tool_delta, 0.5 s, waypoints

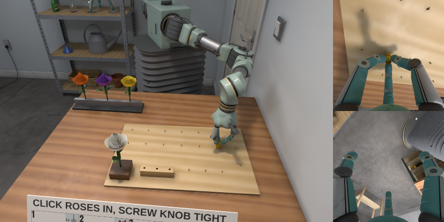R -443 328 1654, 0 100 0, 34 0 -94, 142, tips 0 -82 147, 71 41 147, -71 41 147. L 209 618 664, -5 100 -2, -77 -5 -64, 13, tips 0 14 147, 12 -7 147, -13 -7 147. Base. Camera 672, 0 58 81, 100 0 0

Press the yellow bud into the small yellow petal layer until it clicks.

R500500500500500500500 L496501478501500503487t500488493i487508492m515509491 B500500500
